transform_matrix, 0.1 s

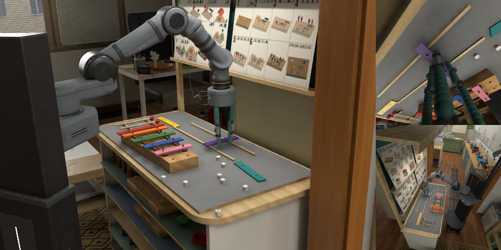R 548 -328 45, 1 0 -100, -57 -82 0, 40. Base. Camera -839 -883 586, 85 43 -31, 44 -90 -4
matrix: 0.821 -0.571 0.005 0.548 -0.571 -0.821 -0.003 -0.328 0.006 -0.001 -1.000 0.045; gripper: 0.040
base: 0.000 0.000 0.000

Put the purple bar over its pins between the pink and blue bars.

matrix: 0.821 -0.570 0.002 0.531 -0.570 -0.821 -0.002 -0.314 0.003 0.000 -1.000 0.061; gripper: 0.031
